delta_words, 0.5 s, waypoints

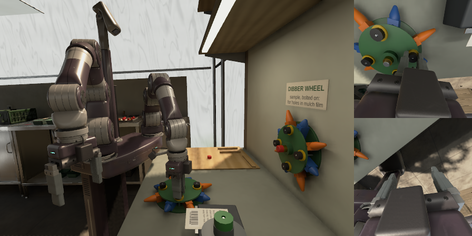R -255 226 407, 0 100 -1, -43 0 -91, 94. L -8 343 561, 0 100 0, -37 0 -93, 24. Base. Camera 403, -1 15 99, 100 4 0

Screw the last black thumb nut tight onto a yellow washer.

L left 1 down 1 away 1 tipaway 1 cw 68 close 24 B500500500
